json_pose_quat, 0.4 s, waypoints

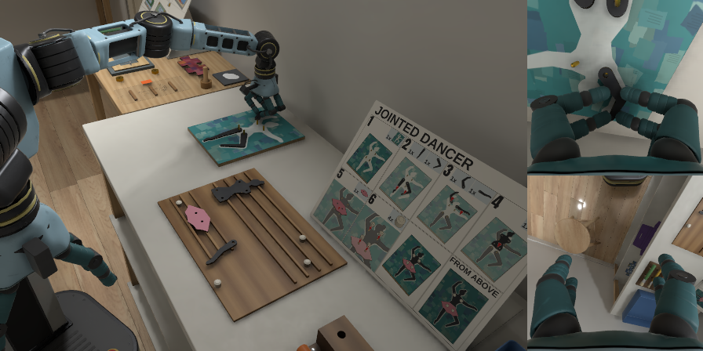R 562 -91 300, 0 0 -100, 0 100 0, 112, tips 19 -66 131, 19 66 131, -19 66 131, -19 -66 131. L 218 760 24, 0 0 -100, -99 16 0, 10, tips 19 13 108, 19 -13 108, -19 -13 109, -19 8 109. Base. Camera 918 -184 711, -47 63 -62, 80 61 2
{"right": {"position": [0.562, -0.091, 0.300], "rotation": [0.001, 0.000, -1.000, 0.001], "gripper": 0.112, "thumb": [0.019, -0.066, 0.131], "index": [0.019, 0.066, 0.131], "middle": [-0.019, 0.066, 0.131], "ring": [-0.019, -0.066, 0.131]}, "left": {"position": [0.218, 0.760, 0.024], "rotation": [0.001, -0.647, 0.762, 0.000], "gripper": 0.010, "thumb": [0.019, 0.013, 0.108], "index": [0.019, -0.013, 0.108], "middle": [-0.019, -0.013, 0.109], "ring": [-0.019, 0.008, 0.109]}, "base": [0.000, 0.000, 0.000]}

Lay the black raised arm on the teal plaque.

{"right": {"rotation": [0.001, 0.000, -1.000, 0.000]}, "left": {"position": [0.217, 0.760, 0.012], "rotation": [0.001, -0.650, 0.760, 0.000], "gripper": 0.000, "thumb": [0.019, 0.009, 0.106], "index": [0.019, -0.006, 0.104], "middle": [-0.019, -0.006, 0.105], "ring": [-0.019, 0.001, 0.104]}}
